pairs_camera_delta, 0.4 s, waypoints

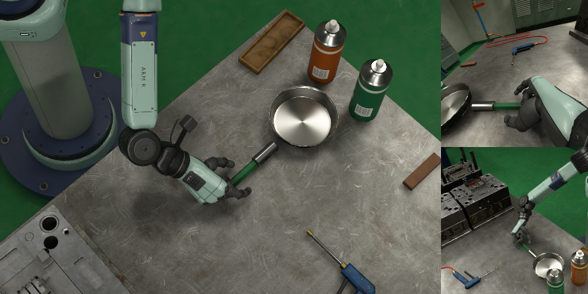R 36 63 1560, 62 -7 78, 51 79 -34, 34, tips 15 15 124, 15 84 125, 7 44 69, -10 42 60, -22 41 54. Camera 1452, 0 -43 -90

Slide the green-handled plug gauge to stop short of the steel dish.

position x=-11 y=-40 z=-60 grip=+4 thumb thumb_x=+0 thumb_y=-4 thumb_z=+0 index index_x=+0 index_y=+0 index_z=+1 middle middle_x=+0 middle_y=+0 middle_z=+5 ring ring_x=+0 ring_y=-1 ring_z=+4 little little_x=+1 little_y=-2 little_z=+5
